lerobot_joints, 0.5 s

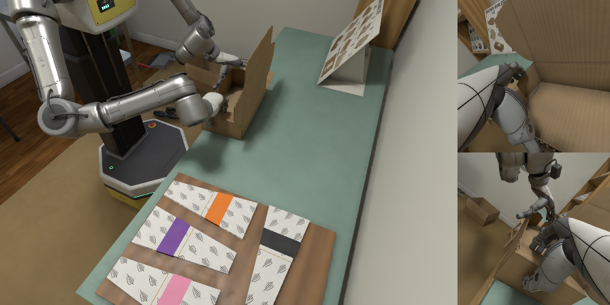R joints 33 40 -32 99 96 -70 -55, 578 -121 862, -2 31 -95, -5 95 31, 53, tips 13 17 134, 25 86 136, 6 87 135, -11 83 131. L joints 28 18 -57 111 -12 -113 110, 563 92 852, 25 -9 -97, -64 -76 -9, 104, tips 6 39 114, 25 -142 112, 6 -143 112, -11 -143 108. Torso joints 751. Base. Camera 947 -753 1525, -28 58 -76, 90 44 0
{"right_j1.pos": 33.1, "right_j2.pos": 40.0, "right_j3.pos": -31.5, "right_j4.pos": 99.2, "right_j5.pos": 96.1, "right_j6.pos": -69.6, "right_j7.pos": -55.2, "right_grip.pos": 52, "right_thumb_x.pos": 13.0, "right_thumb_y.pos": 16.7, "right_thumb_z.pos": 134.3, "right_index_x.pos": 24.9, "right_index_y.pos": 85.6, "right_index_z.pos": 135.6, "right_middle_x.pos": 6.5, "right_middle_y.pos": 87.0, "right_middle_z.pos": 135.2, "right_ring_x.pos": -11.3, "right_ring_y.pos": 83.4, "right_ring_z.pos": 131.2, "left_j1.pos": 28.3, "left_j2.pos": 18.0, "left_j3.pos": -56.9, "left_j4.pos": 110.6, "left_j5.pos": -12.1, "left_j6.pos": -113.1, "left_j7.pos": 110.0, "left_grip.pos": 100, "left_thumb_x.pos": 5.7, "left_thumb_y.pos": 39.5, "left_thumb_z.pos": 114.4, "left_index_x.pos": 25.3, "left_index_y.pos": -142.3, "left_index_z.pos": 111.9, "left_middle_x.pos": 6.2, "left_middle_y.pos": -143.3, "left_middle_z.pos": 112.2, "left_ring_x.pos": -11.3, "left_ring_y.pos": -143.1, "left_ring_z.pos": 108.4, "t1.pos": 750.6, "forward.pos": 0.0, "left.pos": 0.0, "turn_left.pos": 0.0}

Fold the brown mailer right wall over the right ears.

{"right_j1.pos": 35.5, "right_j2.pos": 40.7, "right_j3.pos": -36.5, "right_j4.pos": 101.2, "right_j5.pos": 88.1, "right_j6.pos": -70.6, "right_j7.pos": -49.2, "right_grip.pos": 38, "right_thumb_x.pos": 12.7, "right_thumb_y.pos": 24.5, "right_thumb_z.pos": 133.6, "right_index_x.pos": 24.9, "right_index_y.pos": 77.6, "right_index_z.pos": 134.9, "right_middle_x.pos": 6.5, "right_middle_y.pos": 79.3, "right_middle_z.pos": 135.0, "right_ring_x.pos": -11.3, "right_ring_y.pos": 78.4, "right_ring_z.pos": 131.2, "left_j1.pos": 27.9, "left_j2.pos": 17.7, "left_j3.pos": -55.4, "left_j4.pos": 110.4, "left_j5.pos": -9.9, "left_j6.pos": -112.4, "left_j7.pos": 109.9, "left_grip.pos": 100, "left_thumb_x.pos": 5.7, "left_thumb_y.pos": 40.1, "left_thumb_z.pos": 113.7, "left_index_x.pos": 19.7, "left_index_y.pos": -130.0, "left_index_z.pos": 119.7, "left_middle_x.pos": 7.4, "left_middle_y.pos": -141.1, "left_middle_z.pos": 113.9, "left_ring_x.pos": -11.2, "left_ring_y.pos": -143.0, "left_ring_z.pos": 108.5, "t1.pos": 750.0, "forward.pos": 0.0, "left.pos": -0.2, "turn_left.pos": 0.0}
